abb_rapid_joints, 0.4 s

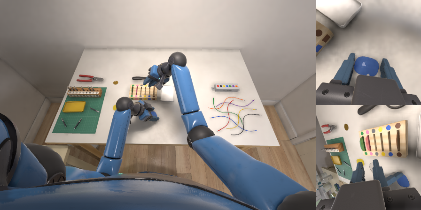R joints -24 34 82 32 -95 27, 582 140 943, 6 61 -79, 12 -79 -60, 22. L joints -2 -5 114 29 -87 -51, 471 92 818, 32 -50 -81, -84 -54 0, 58. Torso joints 627. Camera 98 11 1538, 52 8 -85, 16 -99 0
T_ROB_R: MoveAbsJ [-24.2,34.5,81.7,32.3,-94.6,27.2], vmax, fine, tool0;
T_ROB_R: g_MoveTo 21.7;
T_ROB_L: MoveAbsJ [-2.3,-4.5,114.1,29.0,-87.2,-50.7], vmax, fine, tool0;
T_ROB_L: g_MoveTo 57.6;
Set_torso [627.2];

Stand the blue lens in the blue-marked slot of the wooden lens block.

T_ROB_R: MoveAbsJ [-23.9,34.2,82.0,32.8,-94.5,27.1], vmax, fine, tool0;
T_ROB_L: MoveAbsJ [-2.3,-4.5,114.1,28.9,-87.3,-50.6], vmax, fine, tool0;
T_ROB_L: g_MoveTo 52.7;
